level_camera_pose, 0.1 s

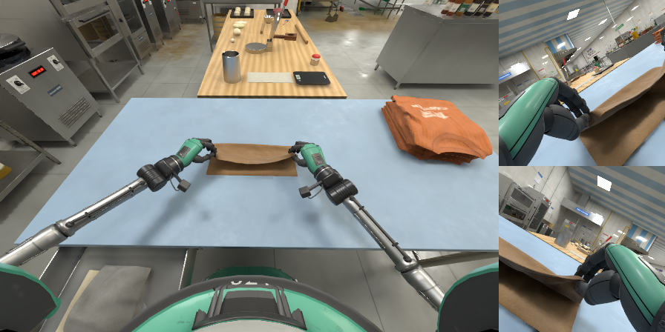R 163 473 415, -33 68 65, -15 -72 68, 0, tips 16 44 122, 21 56 125, 4 55 124, -12 52 122, -28 54 110. L -140 472 419, 47 73 50, -34 67 -66, 0, tips 16 -43 121, 21 -56 124, 4 -56 124, -12 -54 122, -28 -56 110. Base. Head 0 48. Camera 1334, 0 80 61, 100 0 0
R541618354467568565485428568000t500500500i500500500m500500500r500500500l500500500 L465618355547573550466567434000t500500500i500500500m500500500r500500500l500500500 B500500500 E500500

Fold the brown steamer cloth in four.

Rt501509496i499492497m500499499 L465618354547574549466566433000t500493497i500505498m499502499
